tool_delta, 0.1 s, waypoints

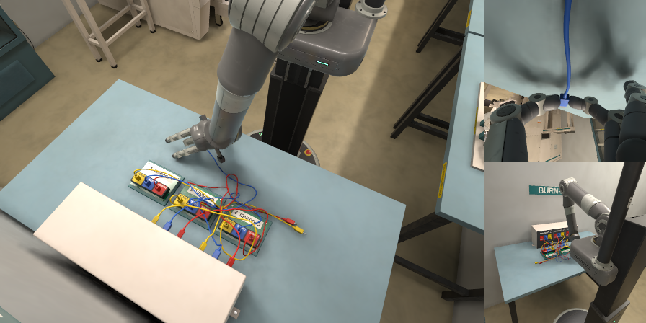R -148 810 556, -37 80 48, -85 -9 -51, 12, tips 0 -20 157, 30 110 168, 0 15 160, -30 110 169. Base. Camera 839, 1 87 49, 100 -1 0

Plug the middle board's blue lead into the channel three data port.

R476506467500501500488t500506497i500490505m500489495r500493504 B500500500
